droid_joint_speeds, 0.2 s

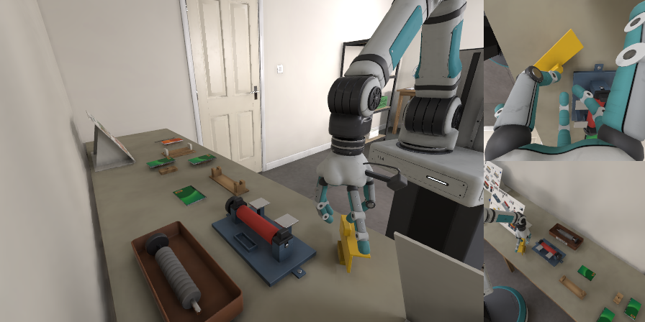R joints -21 15 116 0 49 57, 492 167 118, 1 0 -100, 81 -58 0, 29, tips 0 -23 146, 112 -36 129, 13 18 147, -14 18 146, -113 -37 129. Torso joints 606. Base. Camera 794 523 421, -23 -90 -36, -96 26 -6

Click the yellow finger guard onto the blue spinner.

[-0.10, -0.09, 0.18, 0.00, -0.08, -0.23, 0.81, 0.000, 0.000, 0.000, 0.000, 0.000, 0.000, 0.000, 0.000, 0.000, 0.000, 0.000, 0.000, 0.000, 0.000, 0.000, 0.000, 0.000, 0.000, 0.00]
